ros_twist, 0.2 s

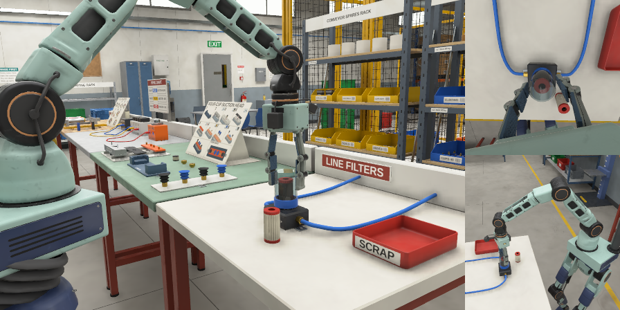R 506 -251 112, 0 -1 -100, -14 -99 1, 67. Base. Camera -289 -665 339, 80 58 -18, 58 -81 -3

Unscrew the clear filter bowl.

twist: {linear: {x: 0.003, y: 0.002, z: -0.002}, angular: {x: 0.00, y: -0.01, z: -1.93}}
gripper: {position: 0.067}
cmd_vel: {linear: {x: 0.000, y: 0.000}, angular: {z: 0.00}}
